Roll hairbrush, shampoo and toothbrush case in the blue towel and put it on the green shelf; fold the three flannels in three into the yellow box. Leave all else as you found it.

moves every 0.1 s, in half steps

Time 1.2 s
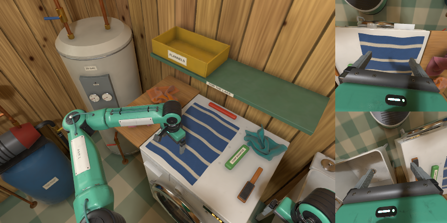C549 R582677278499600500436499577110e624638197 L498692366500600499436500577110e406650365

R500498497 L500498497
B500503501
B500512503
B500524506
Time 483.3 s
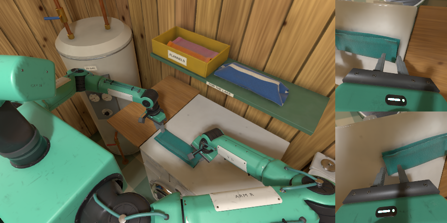C549 R528714362482597518430475567036e573615279 L482715402519597484431525568036e383650435

R502502501500486500500 L502504504493486499500
R500500500500494500500
R498500499500498500500 L498498499500498500500
hold
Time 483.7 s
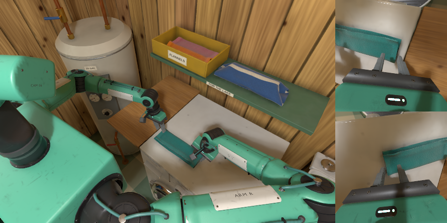C549 R528714362481597517427474564036e572615279 L483715402520597483428526564036e382651435

L497498500500500500500
hold
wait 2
R498504499 L497506497
R498510499 L498512499
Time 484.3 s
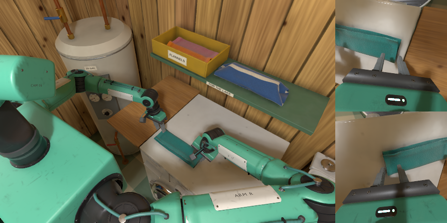C549 R528714362481597517427474564036e572616279 L483715402520597483428526564036e382651435

R499518502 L498518499
R499522502 L497522500
R497522500 L497524500
R498522499 L498522499
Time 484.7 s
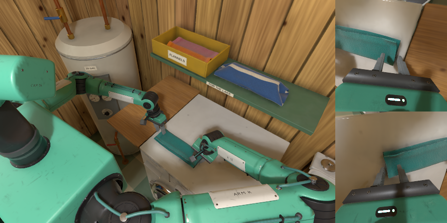C549 R528719362481597517428474564036e572618281 L483721402519597483428526564036e382654434

R498522499 L498522499
R498522499 L498522499
R497516500 L498518499
R500510500 L498510499
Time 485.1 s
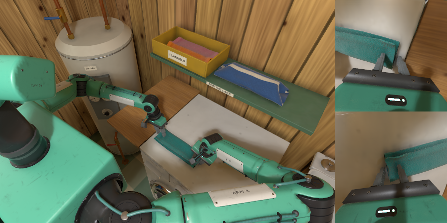C549 R528724362481597517428474564036e572621283 L483726402519597483428526564036e382656433

R498504499
hold
hold
L498502499
R498502499
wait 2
R498502499500500500496 L498504499500500500496
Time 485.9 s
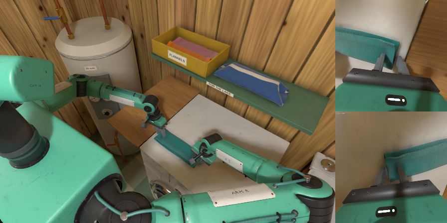C549 R528724362481597517427474564036e572621283 L483726402519597483428526564036e382656432

R497502500 L500502497
R496502502500500500496 L501502496500500500496
R495500503 L502502494
R495500503500500500496 L501500496500500500496
